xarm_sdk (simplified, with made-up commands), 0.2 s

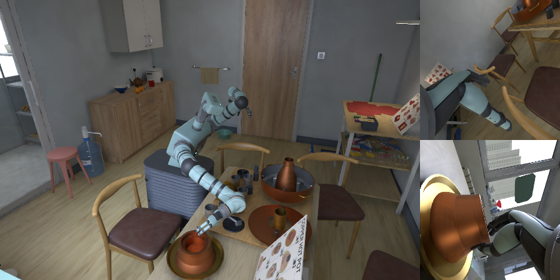R 497 -683 831, -62 -34 -71, -10 -86 50, 27, tips 12 20 104, 18 59 106, 4 60 105. L 350 446 975, 0 1 -100, -100 9 0, 81, tips 13 10 103, 18 -89 104, 3 -90 105. Base. Camera 876 -1447 1658, -36 83 -42, 92 39 -1
right.set_servo_cartesian([497.3, -683.3, 831.1, 144.5, 29.6, -26.1])
right.set_gripper_position(287)
right.move_thumb(12.2, 19.7, 104.3)
right.move_index(18.1, 59.5, 105.6)
right.move_middle(3.8, 59.6, 105.3)
left.set_servo_cartesian([349.6, 445.9, 975.2, 179.9, 0.3, -95.0])
left.set_gripper_position(850)
left.move_thumb(12.7, 10.4, 103.3)
left.move_index(17.8, -89.0, 104.3)
left.move_middle(3.4, -89.5, 105.2)
base.move(0.0, 0.0, 0.0)

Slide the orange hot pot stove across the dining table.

right.set_servo_cartesian([497.6, -680.8, 858.5, 145.2, 29.7, -26.1])
right.move_thumb(12.0, 19.7, 104.4)
right.move_index(18.1, 59.4, 105.6)
right.move_middle(3.7, 59.0, 105.2)
left.set_servo_cartesian([349.5, 445.7, 975.3, 179.9, 0.3, -95.0])
base.move(-0.1, 0.0, 0.0)
